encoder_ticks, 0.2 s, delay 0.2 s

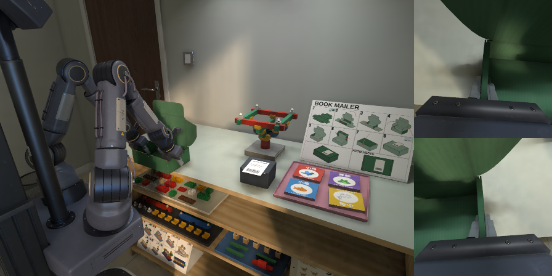R joints -54 43 -44 119 -17 4 37, 488 -98 24, 52 0 -85, -1 -100 0, 10. L joints -47 39 -42 119 -17 3 29, 495 132 24, 52 -1 -85, -1 -100 0, 10. Torso joints 424. Base. Camera -320 -838 579, 76 54 -37, 56 -82 -4
1430,2540,1551,3400,1858,2093,2464,10,1514,2497,1574,3406,1852,2080,2379,10,424,0,0,2048

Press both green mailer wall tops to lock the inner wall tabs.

1451,2526,1540,3408,1845,2065,2443,8,1473,2523,1552,3397,1874,2069,2394,8,423,0,0,2048
